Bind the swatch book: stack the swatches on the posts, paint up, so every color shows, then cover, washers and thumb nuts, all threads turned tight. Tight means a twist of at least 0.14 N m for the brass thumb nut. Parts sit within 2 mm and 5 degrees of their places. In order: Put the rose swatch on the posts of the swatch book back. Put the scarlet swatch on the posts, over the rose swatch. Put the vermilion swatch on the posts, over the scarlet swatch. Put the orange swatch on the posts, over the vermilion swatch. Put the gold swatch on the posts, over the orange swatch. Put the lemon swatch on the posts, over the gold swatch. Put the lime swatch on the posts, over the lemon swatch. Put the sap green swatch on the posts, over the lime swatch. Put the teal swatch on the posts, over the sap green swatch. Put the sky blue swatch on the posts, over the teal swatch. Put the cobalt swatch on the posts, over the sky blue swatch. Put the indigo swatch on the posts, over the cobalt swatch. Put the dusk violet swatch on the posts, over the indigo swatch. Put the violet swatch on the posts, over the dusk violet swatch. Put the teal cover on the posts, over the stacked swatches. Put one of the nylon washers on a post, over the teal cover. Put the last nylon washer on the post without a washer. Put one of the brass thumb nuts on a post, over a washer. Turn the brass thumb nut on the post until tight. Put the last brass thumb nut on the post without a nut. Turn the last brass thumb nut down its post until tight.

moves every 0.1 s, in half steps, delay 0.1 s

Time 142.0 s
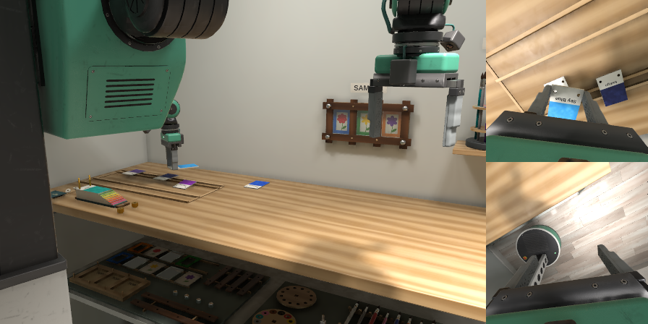C512 R558528412499600500566501424110e529418342 L425587620501600496463504593058e353490588

L385484439495548497500
L385484439497548496500
L388486440497548496500
L390486442497548494500
L390484442497546494500e430448438
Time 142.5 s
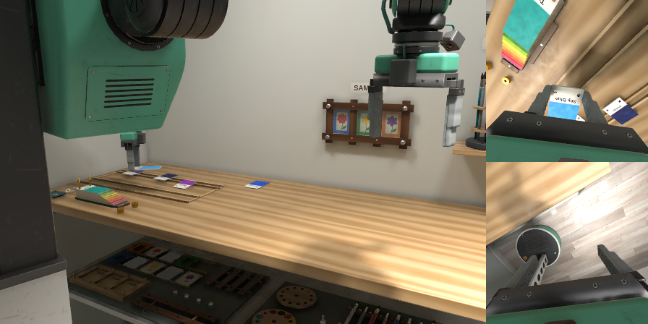C512 R558528412499600500566501424110e529418342 L395584605503600492508508599058e327478574

L390484440497546494500e435452433
L392484442497546494500
L399488447497542496500
L421500458498530498500
L449510473500518498500
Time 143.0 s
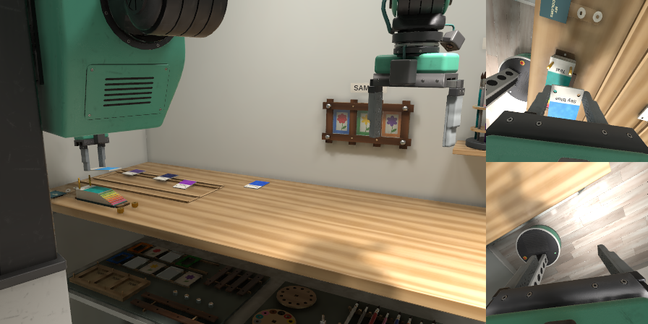C512 R558528412499600500566501424110e530418342 L366580590504599488547509588058e310464557

L474510486
hold
hold
hold
hold
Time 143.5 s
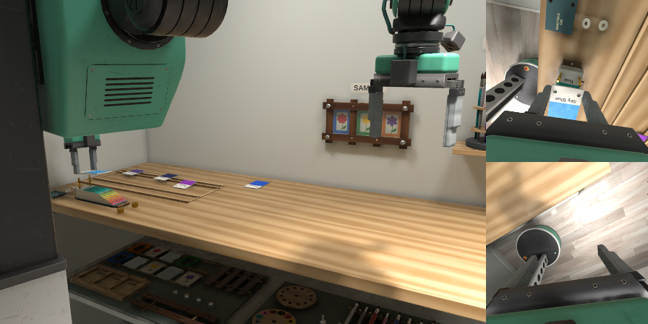C512 R558528412499600500566501424110e530418343 L361582588504599487552509585058e308461554

L496502501
L492504503
L491504505
L490504504
L492504501
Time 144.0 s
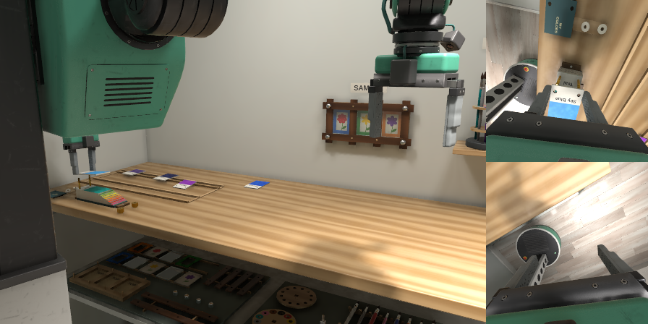C512 R558528412499600500566501424110e530418343 L360583589504599487552509585058e308462554

L494504501
L496506501
L498508498
L500508498
L502508498
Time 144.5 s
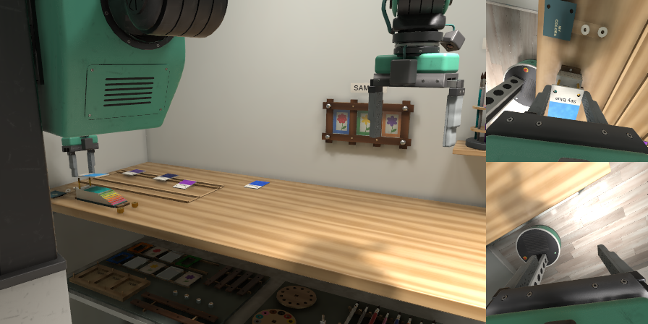C512 R558528412499600500566501424110e530418343 L359585590504599487552509585058e309462555

L500510498
L498510500
L498508500
L498510500500500500500
L498510500
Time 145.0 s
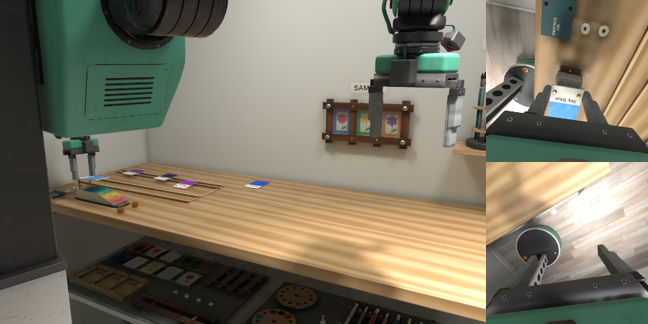C512 R558528412499600500566501424110e530418343 L359588590504599487552509585058e310463557

L498510500
L498510500
L498510500
L496506501
hold
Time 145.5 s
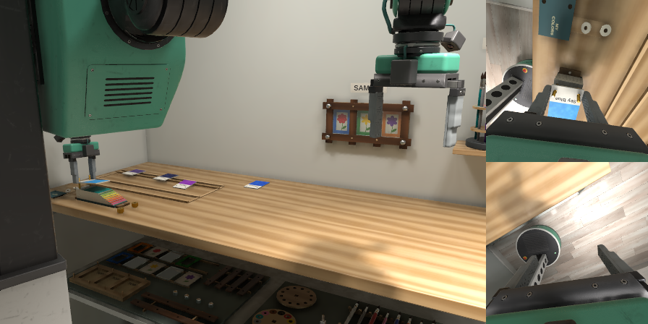C512 R558528412499600500566501424110e530418343 L359591590505599487552509585058e311464558

hold
L496512499513500506500
L498522498524500508500
L500520498517500507500
L500512498509500503500
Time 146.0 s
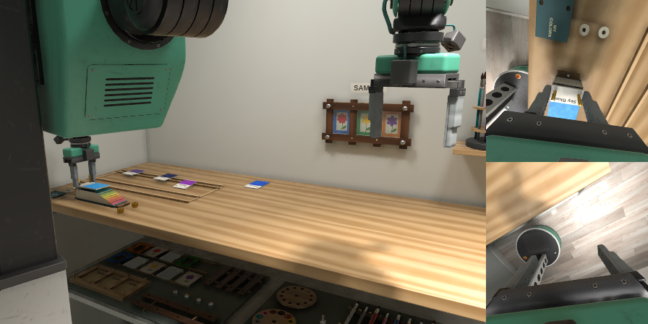C512 R558528412499600500566501424110e530418343 L359594590501600497552502586058e312465559

L500506498
hold
hold
L500498498500500500511
hold
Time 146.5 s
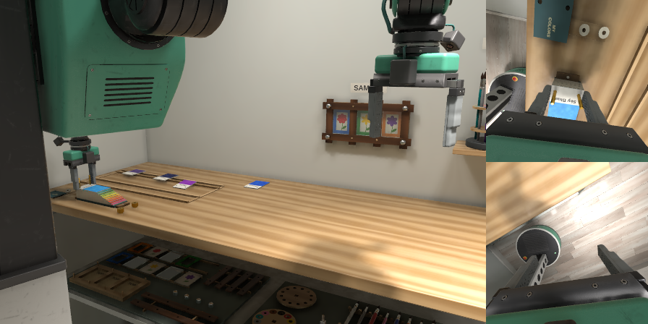C512 R558528412499600500566501424110e530418343 L359595590500600500552500586058e313465560

hold
hold
L500494498
L500472498e487492482
L502448498500498500500e479484469
L522430501502492500500e476482465
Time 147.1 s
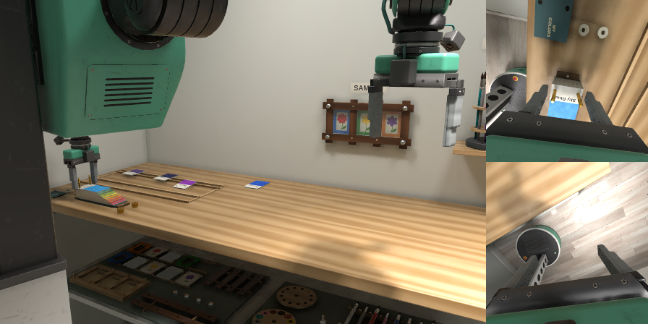C512 R558528412499600500566501424110e529418342 L359593590500600499552501586069e311464558

L550426507502484500500
L583456513500474500500
L608492520498466500500
L621510524498462498500
L621510524500462498500
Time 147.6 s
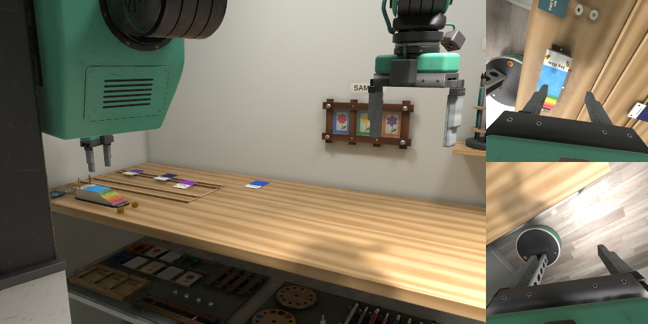C512 R558528412499600500566501424110e529418342 L376580592500600500535500594069e312466560

L618508520500462500500
L618508520500462500500
L620508520502462500500
L620508520502462500500
L621506522500462498500e595544554
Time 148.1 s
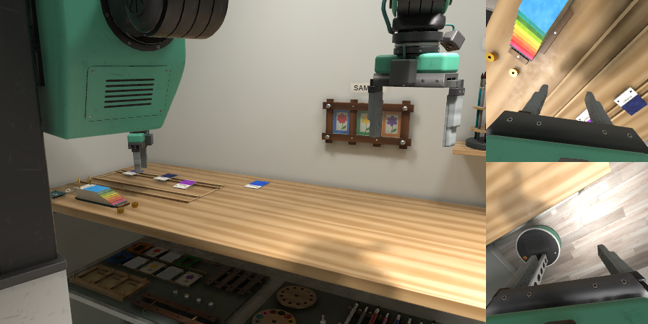C512 R558528412499600500566501424110e529418342 L409583598500600500499500600069e332481577

L621508522500462498500e601540549
L619506522500462498500e604538543
L618508520500462500500
L618506520502462500500
L618506520502464500500
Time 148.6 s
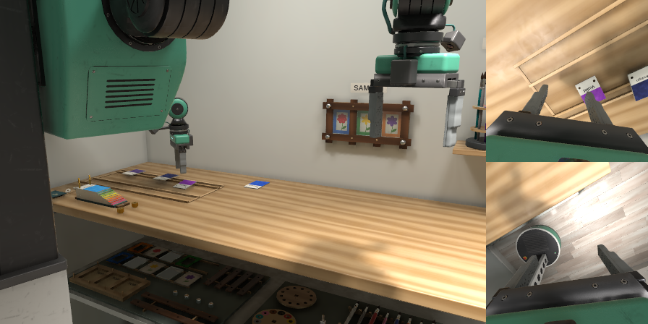C512 R558528412499600500566501424110e529418342 L442586604500600499464500593069e359492589

L616506520500464498500
L618508520500462498500e617528508
L619508522502462500500e622524501
L616508520502462500500e622524493
L613506521502464498500e621524485
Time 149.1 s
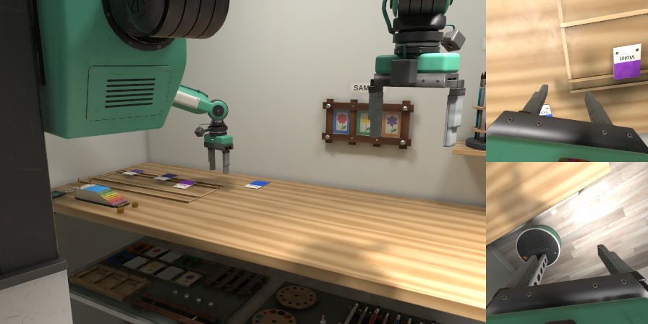C512 R558528412499600500566501424110e529418342 L475589610499600500433500575069e390500592

L606504520502466498500e616520478
L581504514500474500500
L554504510500482500500
L525502506
L504500501502498498500
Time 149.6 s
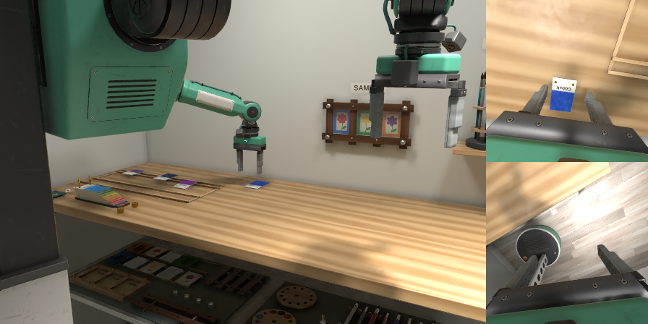C512 R559528412499600500566501424110e529418342 L501591614499600499416500553069e417505587

L496498501
hold
hold
hold
hold
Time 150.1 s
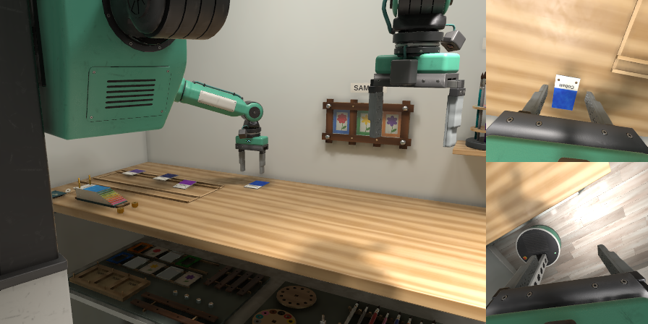C512 R558528412499600500566501424110e529418342 L502591614500600500415500553069e418505586

L496498501
hold
hold
hold
L498522500
